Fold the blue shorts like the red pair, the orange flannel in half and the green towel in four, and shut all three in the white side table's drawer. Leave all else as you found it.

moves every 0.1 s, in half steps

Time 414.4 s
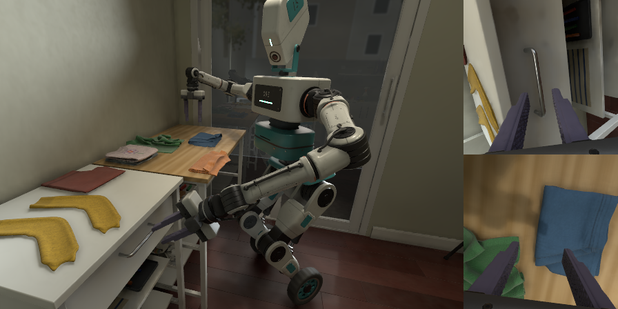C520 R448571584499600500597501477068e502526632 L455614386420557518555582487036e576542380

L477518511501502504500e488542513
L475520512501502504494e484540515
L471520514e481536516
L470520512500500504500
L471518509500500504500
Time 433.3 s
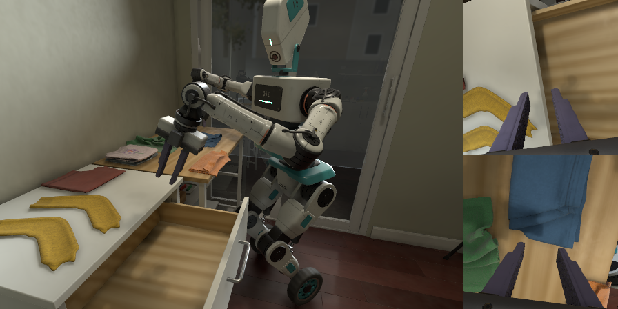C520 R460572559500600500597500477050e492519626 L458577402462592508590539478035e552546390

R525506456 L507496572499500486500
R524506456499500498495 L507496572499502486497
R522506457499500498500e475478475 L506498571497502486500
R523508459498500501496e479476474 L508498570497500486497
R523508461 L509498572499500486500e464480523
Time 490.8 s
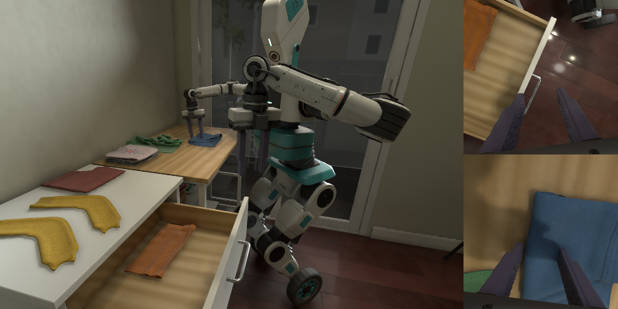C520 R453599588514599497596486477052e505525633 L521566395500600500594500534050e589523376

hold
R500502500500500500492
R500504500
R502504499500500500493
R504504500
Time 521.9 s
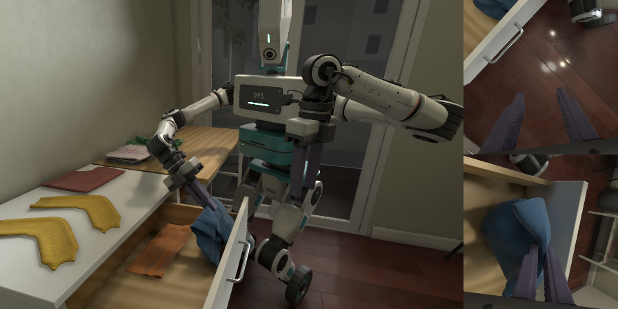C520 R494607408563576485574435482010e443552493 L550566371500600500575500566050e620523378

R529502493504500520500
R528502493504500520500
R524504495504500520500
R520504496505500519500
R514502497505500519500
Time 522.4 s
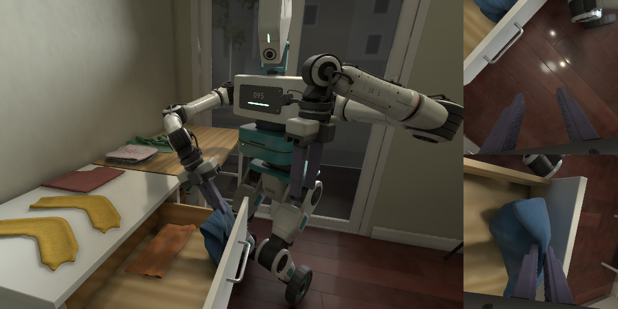C520 R501608406549586488584449480010e446546486 L550566371500600500575500566050e620523378

R509502496504500520500
R504504500504500520500
R503514501504500516500
R502524499503500512500
R499526498502500510500
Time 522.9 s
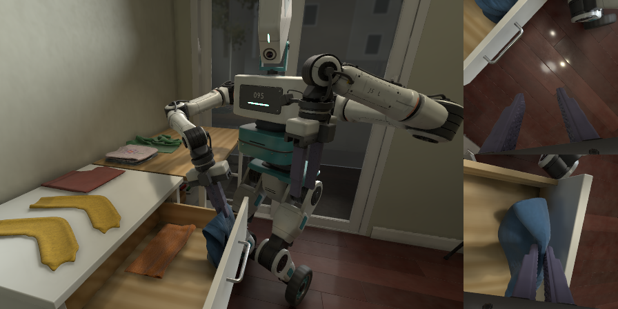C520 R502611406533594492591466478010e450543480 L550566371500600500575500566050e620523378

R498524501501500508500
R493516503
R486508503
R478504504
R472504507
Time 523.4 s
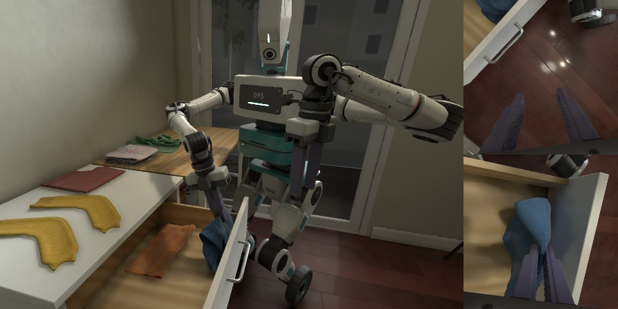C520 R500615407530595492592469478010e450543481 L550566371500600500575500566050e620523378

R469502508
R466502507
R466502507
R467502509501500502500
R471504507501500504500
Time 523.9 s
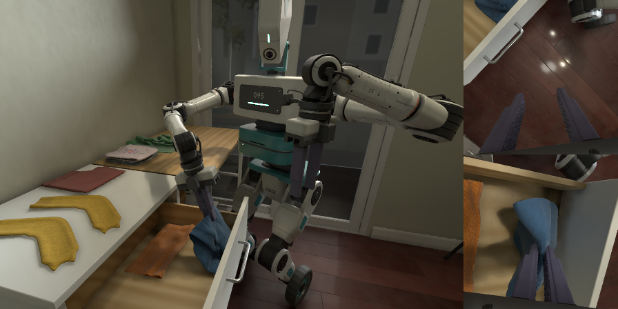C520 R492616409530595493592469478010e446543485 L550566371500600500575500566050e620523378

R472504505502500506500
R470506505501500508500
R471506507501500508500
R472508507501500508500
R472508505503500507500
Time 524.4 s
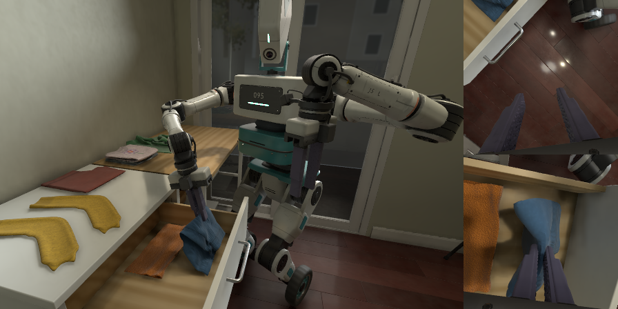C520 R484617411525597494594474478010e445542486 L550566371500600500575500566050e620523378

R474508506503500507500
R478506504
R486504503500500504500
R493502503
R496502501
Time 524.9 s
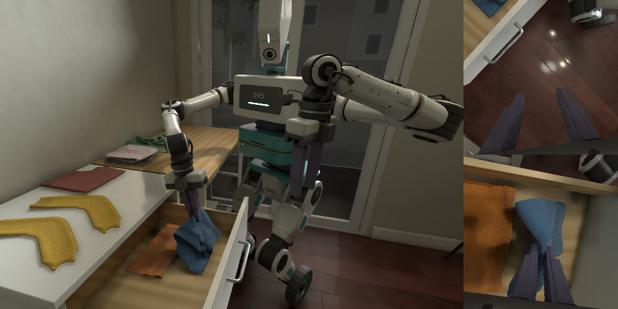C520 R478619412520598495595479477010e444542487 L550566371500600500575500566050e620523378

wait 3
R500498500
hold
hold
R498502501501500502500
R494504500502500506500
R487510501504500509500
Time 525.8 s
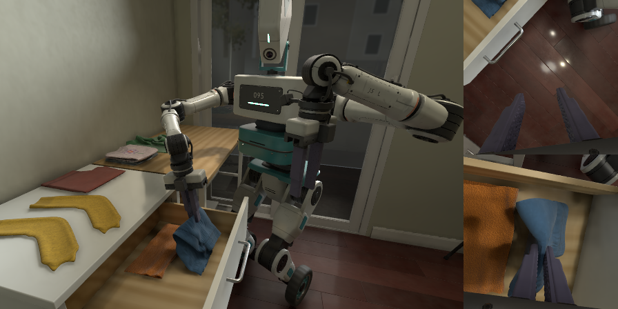C520 R478620412519598496595481477010e444542486 L550566371500600500575500566050e620523378

R482514503503500512500
R480518504503500514500
R479520502504500516500
R479522502502500516500
R478522504503498518500
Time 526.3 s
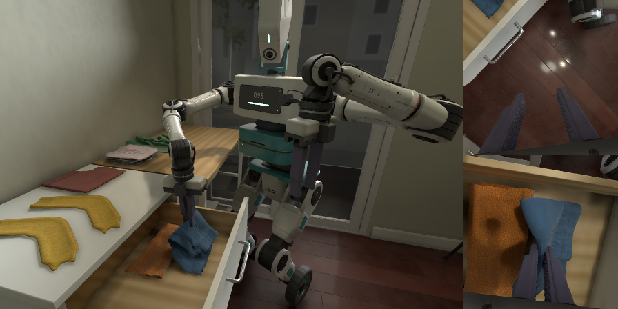C520 R472625413506600499597494477010e446542484 L550566371500600500575500566050e620523378

R482522503504498516500
R483522500504500516500
R484524502502500516500
R486524503502500516500
R486524501504500516500
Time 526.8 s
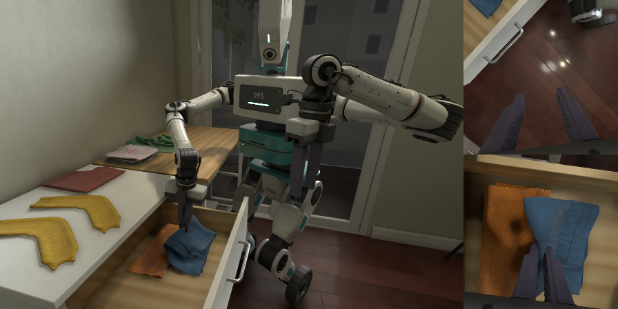C520 R468631413492600502597508477009e450543480 L550566371500600500575500566050e620523378

R486526501504500516500
R487526501502500516500
R489526500501500514500
R492524501503500514500
R494520500503500512500
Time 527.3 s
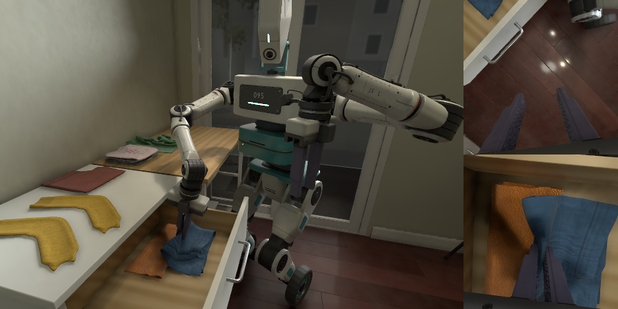C520 R464639414479598505595522478009e456546476 L550566371500600500575500566050e620523378

R494514500501500508500
R496508501500500504500
R500504500501500502500
R500502500
hold
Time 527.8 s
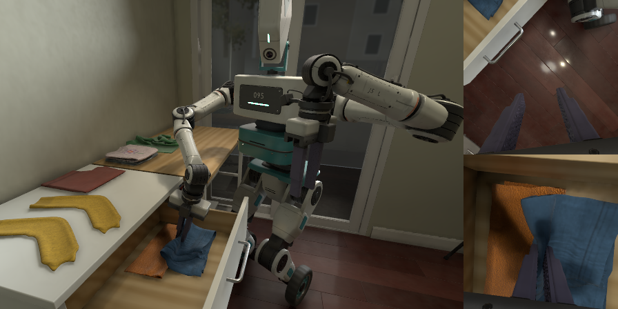C520 R464641414475597506594526478009e458547475 L550566371500600500575500566050e620523378

hold
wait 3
R500500500500500500516
R498500501500500500534
R497498499501500502500
R497496499500500504540
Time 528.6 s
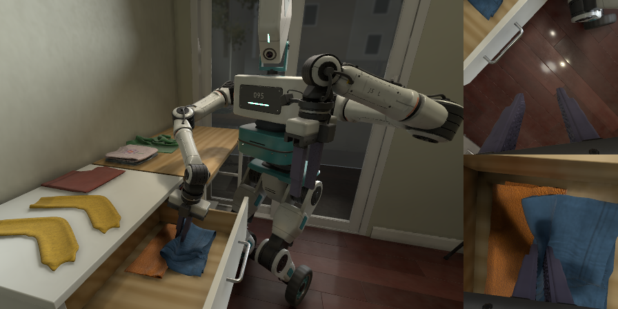C520 R463641414475597506594526478009e458547475 L550566371500600500575500566050e620523378

R496496501500500506540
R496496501502500506533
R497492499
R500490500
R502488499
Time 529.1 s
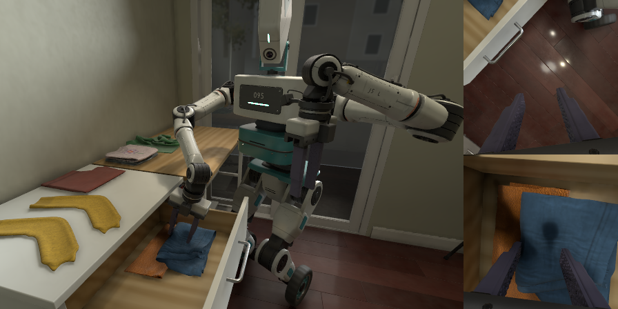C520 R463639414472596507593529478061e458546474 L550566371500600500575500566050e620523378

R506484500499500498500
R514470497499500496500
R518458497499500496500
R519446495498500494500
R519440495499500492500
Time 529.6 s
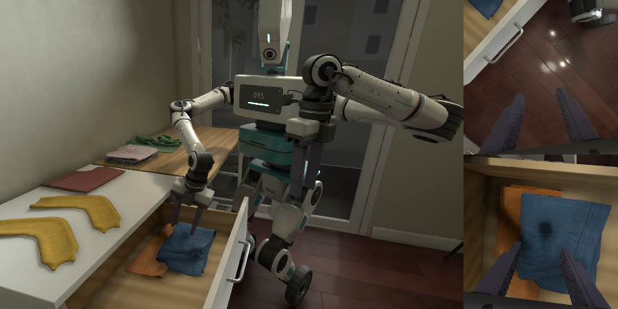C520 R467628413475597505594525477061e455541475 L550566371500600500575500566050e620523378

R521436494498500490500
R521436494498500490500
R519436495499500487500
R517436495499500487500
R517436493498500490500
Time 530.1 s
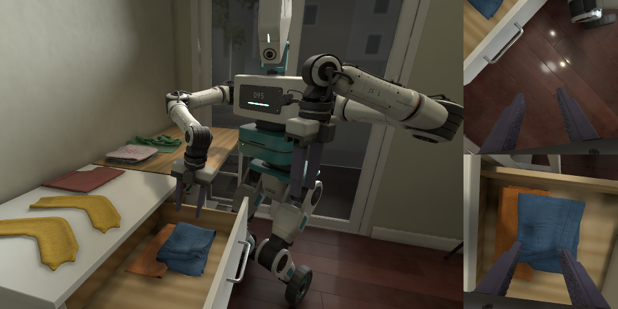C520 R472612411485599504596516477061e452532476 L550566371500600500575500566050e620523378

R515436494498500490500
R513440495498500490500
R509450496499500492500
R507464497500500494500
R504478499
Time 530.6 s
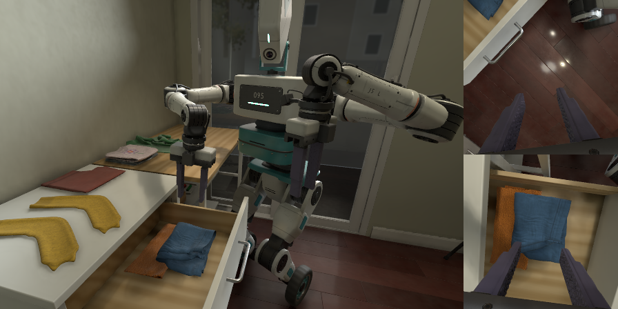C520 R475597410493600502597507477061e450526478 L550566371500600500575500566050e620523378

hold
R500498500
hold
hold
R496490500 L494500500
R494476500 L484502502
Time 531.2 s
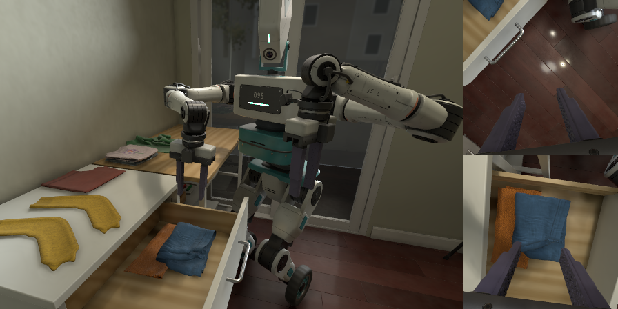C520 R475594410493600502597508477061e450525478 L549566371500600500575500566050e620523378

R488454503499500498500 L470504505498498501500
R483438505 L458504508498498501497
R476440505500496500500 L448504510499498503500
R472454507501492502496 L439506509499498503500
R472468505500484500500 L437506510
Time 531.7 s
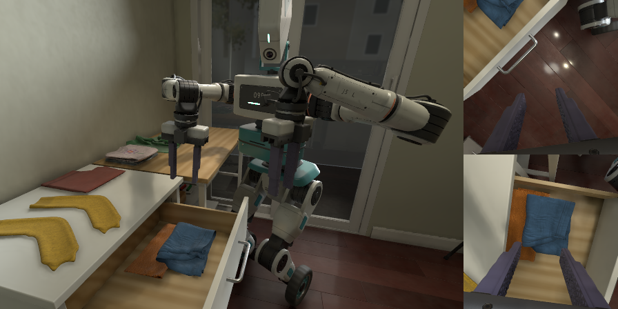C520 R470581411493600501598507480061e447518480 L537567373499600499574501567047e609523375

R470480505500474500494 L437506510499498503500
R468488506501470502500 L437506510497498503500
R467488504499470503500 L437506510497498503497
R469490504498472501500 L435506510497498503500
R469490504500472500495 L435506510
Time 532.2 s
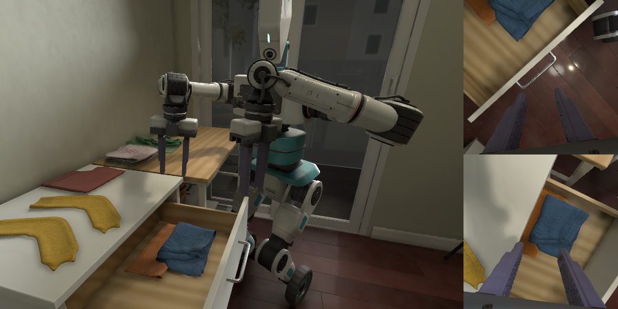C520 R460577413492600498599508509049e444516485 L518569376497600497573504568044e593524373

R467490504500470500500 L438506512498498501500
R465492503501470502500e491500510 L439506509497496503500e447492502
R465492503499472503500e489496515 L437504510
R465494503498472501495e488494518 L437504510497498503497
R465494503500470500500 L437506510
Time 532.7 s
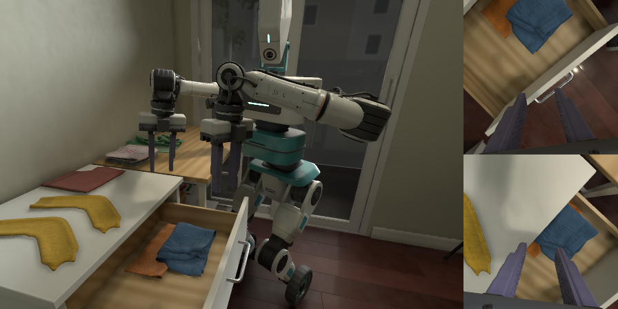C520 R452575414492600496594509533045e441515489 L503571379496600495571506570044e578523374

R465496503500470500500 L437506510499498503496
R463496504501472502500 L437506510499498503500
R461498505499472503495 L438506512497498503500
R460498503498470501500 L438506512497498503500
R462498502500472500500 L437506510497498503500
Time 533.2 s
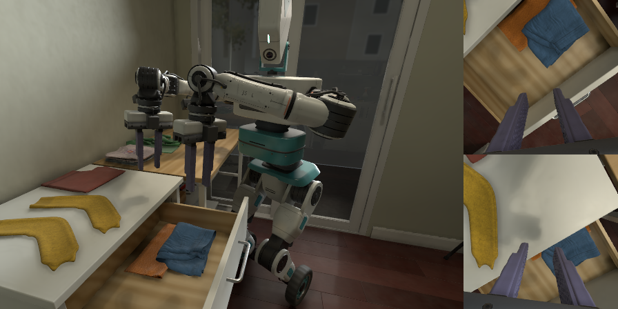C520 R442574415493600493581510558040e438516493 L486572382494600494570508571040e562523378

R464500501500474500500 L443506507497498503497
R468500502501478502500 L452504508
R479500502501484502500 L466502507
R487498501498490501497 L480502504
L491500499
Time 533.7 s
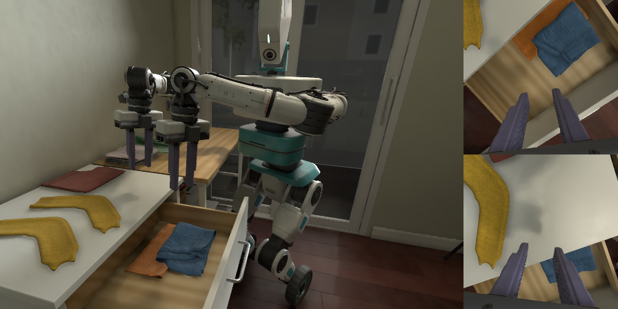C520 R434574415493599492569510572040e437516495 L474573384493600493569510572037e552522383

R497500499 L497500499
hold
hold
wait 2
B495500500
B483500500
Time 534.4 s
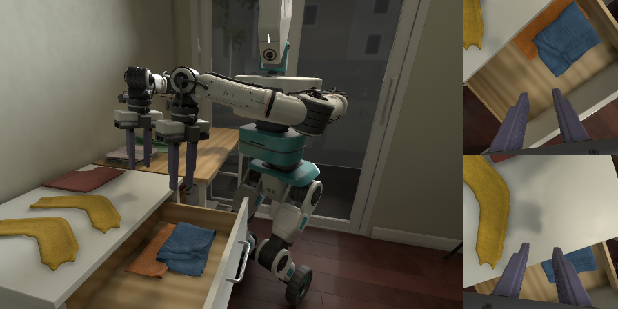C520 R434574416493599492569510572037e437516496 L474574385493599493569510572037e552522384

B468500500
B458500500
B457500500
B465500500
B482500500
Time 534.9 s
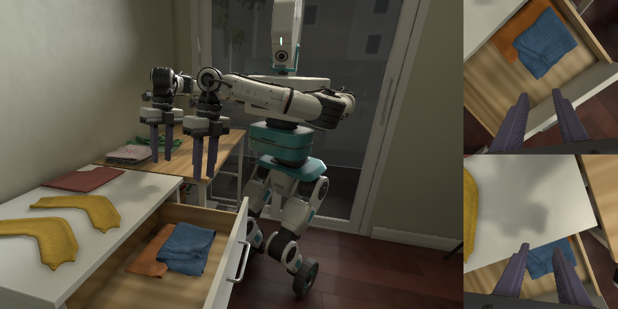C520 R448573430493599492569511572037e451516510 L488573399493599492569510572037e566522398

B496500497
R497504497502500499500 B502500490
B502500480
R501498504 L500498504 B501500471
B500500463
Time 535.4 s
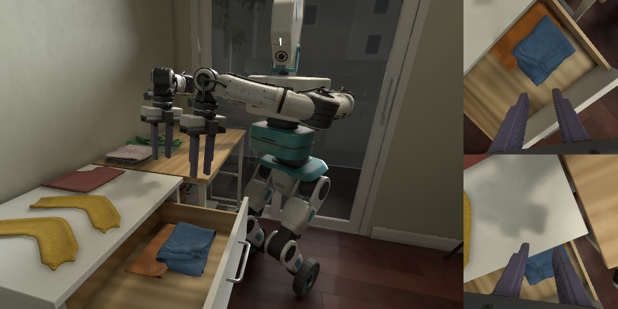C520 R444574438493599493573510568037e451516517 L482573404492599493573510568037e560522399

L498500501 B500500455
R498500501 B500500447
L498500501 B499500440
R499500503 B499500434
B500500429
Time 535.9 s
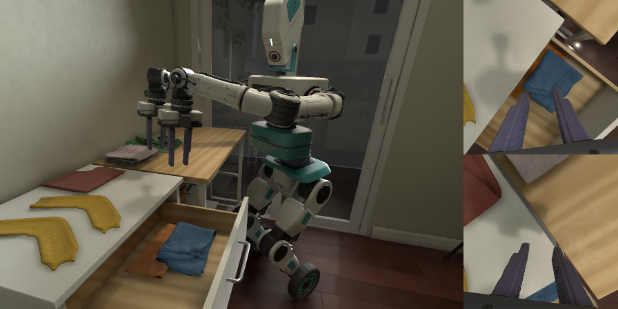C520 R431574466491599494585510551037e454516542 L461574425491599495585510551037e536522404

B500500425
L498500501 B500500422
B500500420
B500500419
B500500419
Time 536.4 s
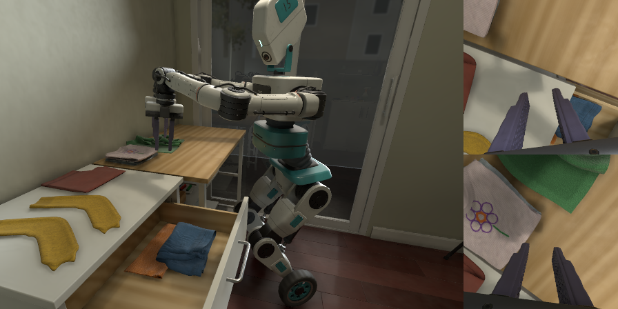C520 R422574505490599496596510527037e467516576 L440574458490600497596510527037e504522420

B500500421
B500500424
B500500427
B500500431
L502500499 B500500437
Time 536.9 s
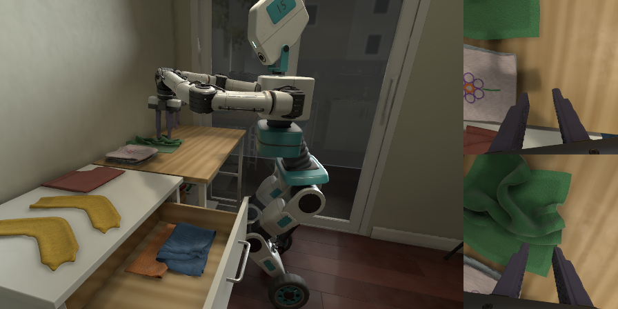C520 R426574552490599500599510495037e488516603 L429573502490599500599510495037e479522443

B500500443
B500500450
B500500458
R499500498 L499500498 B500500466
B500500475
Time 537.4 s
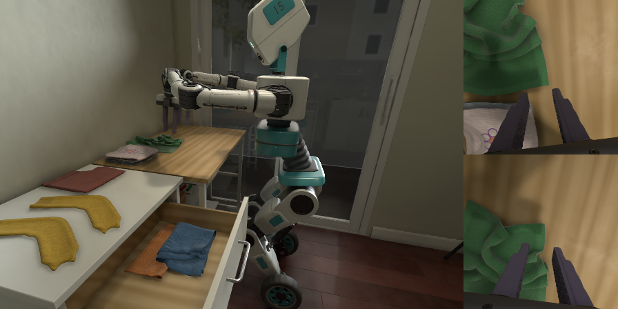C520 R435574578490599501597510478037e505516616 L429573527490599502597510478037e468522460

R499500498 B500500484
R499500498 L499500498
R499500498
hold
hold
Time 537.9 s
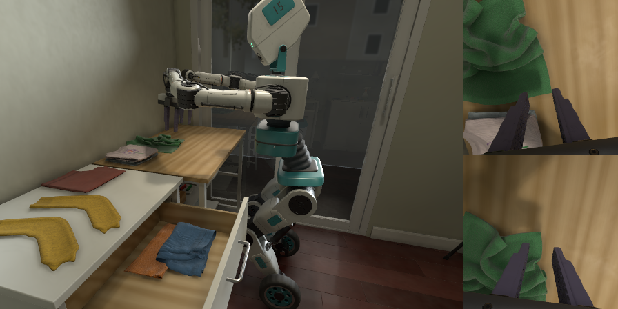C520 R437574581490599502596510475037e508516618 L429573531490599502596510475037e466522463

hold
R497504499 L499504498
R494510496 L499510498
R491518493 L497520497
R486526492500498500500 L494528496500498500500
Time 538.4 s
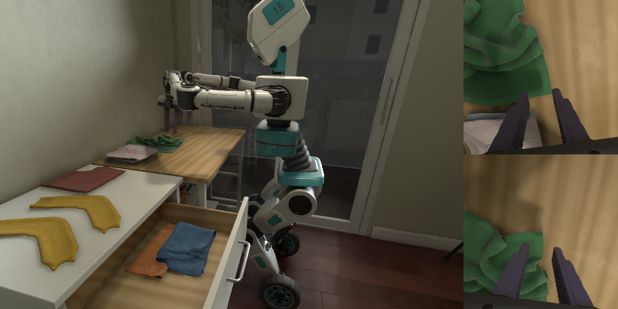C520 R436576580490599502596510475037e507517616 L429576531490599503596510475037e466524462

R482538492 L495538493
R481548490 L494546491
R483550490501498502500 L493550494500498500500
R486550492 L496552495
R492550497500498500500 L497552499
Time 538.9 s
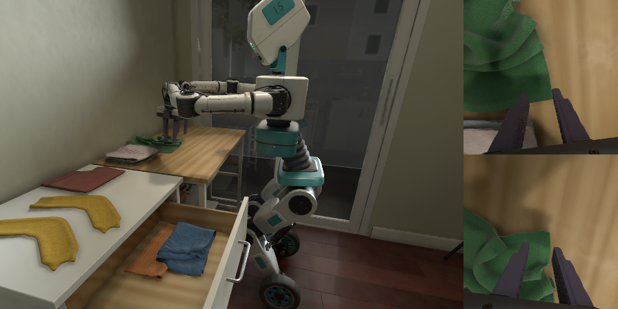C520 R431589578490599502597510477037e504523612 L427590529490599502597510477037e466530460

R497552499 L499550498
R500544500 L500544500
R500534500 L500534500
R500522500 L500522500
R500514500 L500512500
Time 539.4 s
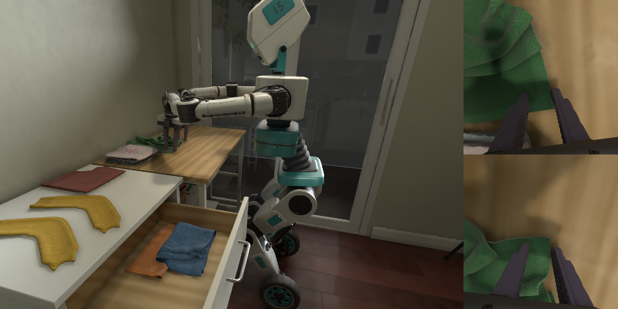C520 R431599578490599502597510477037e504528611 L427599529490599502597510477037e467536460

L500506500
hold
R500500500
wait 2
R500502500 L500502500
R500504500 L498506501
L498508501
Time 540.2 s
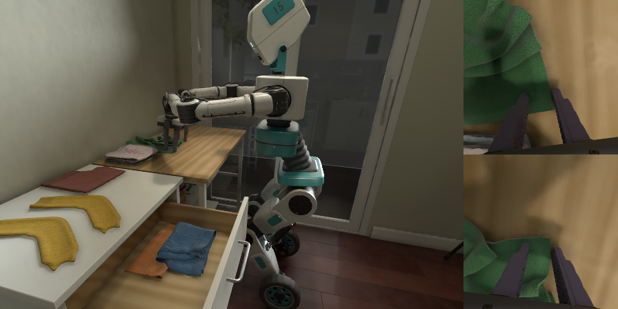C520 R431600578490599502597510477036e504529611 L427600529490599502597510477037e467536460

R500504500 L500508500
L500508500
R498504501
L500510500
R500504500500500500495 L500508500500498500494
R500506500
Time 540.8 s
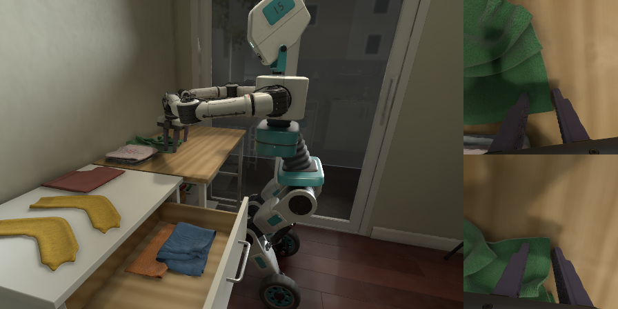C520 R431600578490599502597510477036e504529611 L427600529490599502597510477037e467536460

hold
hold
R498506501502500499495 L496508501501500502495
hold
R496506501500500500500 L496508501
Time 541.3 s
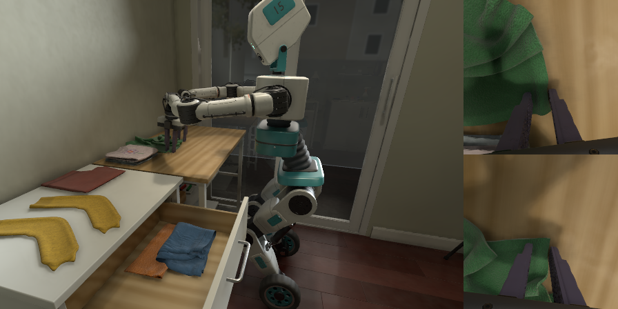C520 R431600578490599502597510477027e504529611 L427600529490599502597510477026e467537460

hold
R498508501500500500494 L496508501500500500494
hold
hold
R498508501
R498508501500500500495 L496508500500500500495
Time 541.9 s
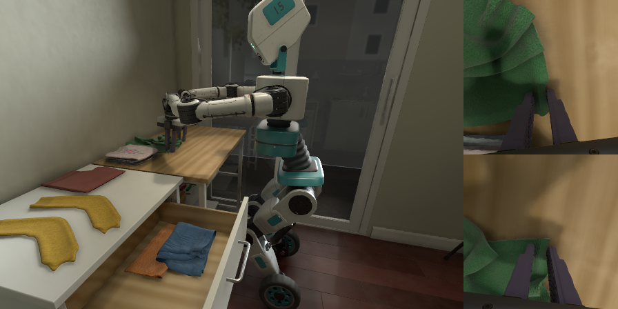C520 R430600578490599502597511478021e504529611 L427600529490599502597510477020e467537461

hold
R498506501
L497510499
R498506501502502499495 L497510499500500500495
R496506501 L497508499
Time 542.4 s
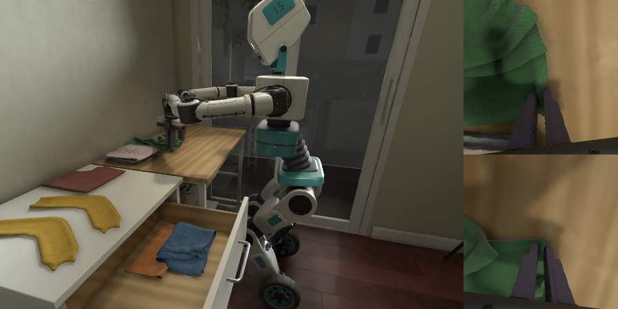C520 R430600578489599502597511477011e503529611 L426600529489599503597511477010e467537460

R496506501500500500497 L499510498499500498497
hold
R498506501500500500495 L497510499
hold
R498504501
hold
R498506501
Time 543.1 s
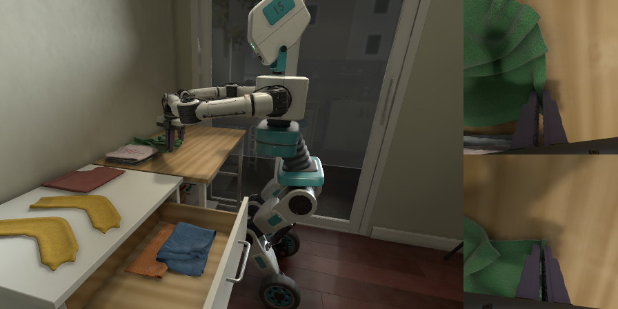C520 R429600578489599502597511477005e503529610 L426600529490599503597511477007e467537461

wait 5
R498508501
hold
R500506500
hold
hold
hold
R500508500
hold
hold
R500506500
hold
hold
hold
hold
R500508500
hold
R500506500
hold
hold
hold
R500508500
hold
R500506500
hold
hold
hold
R500508500
hold
R500506500
hold
hold
hold
R500508500
hold
R500506500
hold
hold
hold
R500508500
hold
hold
R498506501 L497510499
hold
hold
L497510499
R498508501
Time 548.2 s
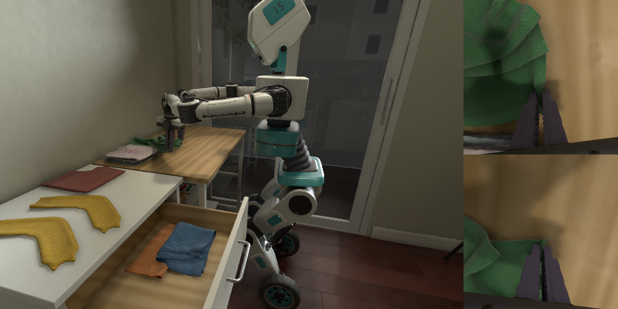C520 R429600578489599502597511477005e503529610 L426600529490599503597511477007e467537461

hold
hold
R501504502 L500506500
R506498504 L502500499
R512488508 L504490500
R518476512499500498500 L509476501
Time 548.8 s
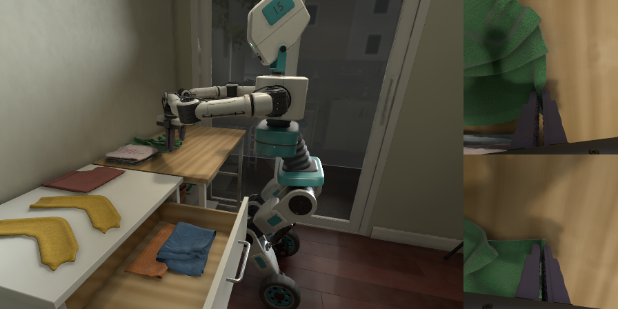C520 R431598579489599502597511477005e504528612 L426599530490599502597510477006e467536461

R524462516 L513462501
R529456519 L515456500
R531456520 L517454500
R532458522 L518456497
R532458522 L518456497
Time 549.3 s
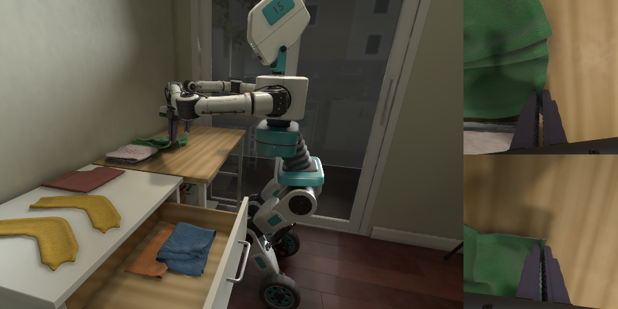C520 R439587585489599502597511477005e510523621 L431587529490599502597510477006e466532459

R532456522 L518456497
R533458524 L518458497501500502500
R533458524502500499500 L518458497
R535460523 L519458495
R533458524500502500500 L521460494
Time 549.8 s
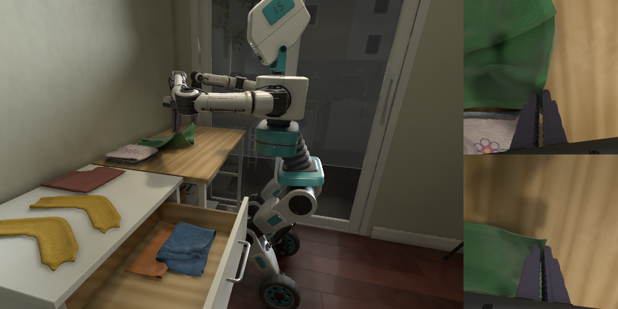C520 R448575591489599503597511478005e517518630 L436575528489599503597512477006e466527457

R534460525e513492516 L521460494498498501500e500474494
R536460525500500500500e530482527 L521460494e502472493
R536462525 L521460494500500500500e503468486
R534460525501500502500 L521460494e504460488
R534462525 L522462491501500502500e506456483
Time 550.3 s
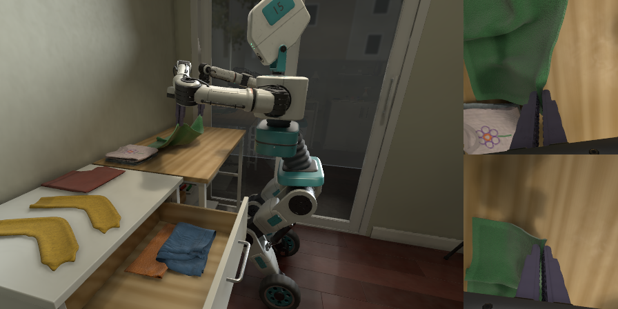C520 R458564597487599503597513477005e525513637 L442564526488599503597513477006e467518454

R534462525 L522464491e507458484
R530468522 L520468492e505470491
R523476519500500500500 L517476493
R515484511 L511486496
R509490507 L506492498
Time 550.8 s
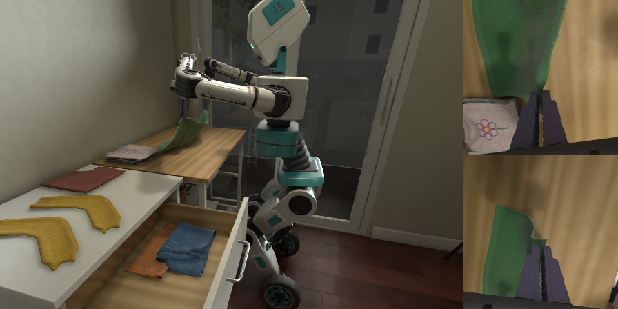C520 R464557602487599503597513477005e532511641 L446558524487599503596513477006e468512451

L502496499
L500498500
R500500500
hold
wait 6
B493500500
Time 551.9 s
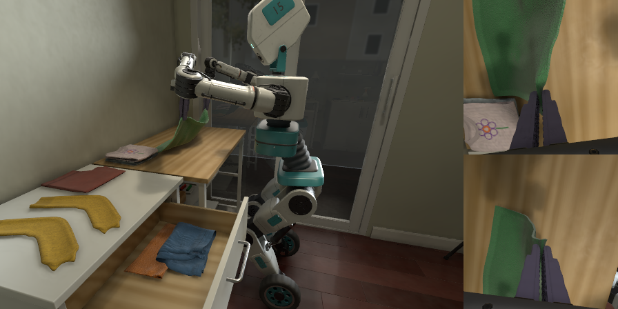C520 R464557602487599503597513478005e532511642 L446557524487599503597513477006e468511451

B478500500
B463500500
B454500500
L502498499501500502500 B453500500
B462500500
